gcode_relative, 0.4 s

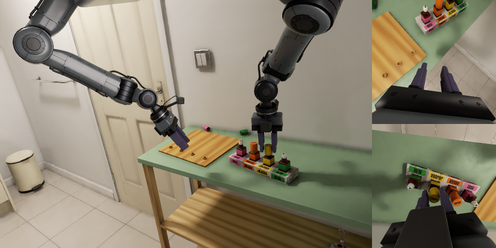R 376 -72 92, 0 0 -100, -62 78 0, 30. L 156 115 126, 42 -29 -86, -57 -82 0, 36. Base. Camera -231 -683 538, 42 83 -36, 86 -50 -14

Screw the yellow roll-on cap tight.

T1 G91 G1 X0.6 Y-0.3 Z-0.2 A0.0 B0.0 C0.2 S14.8
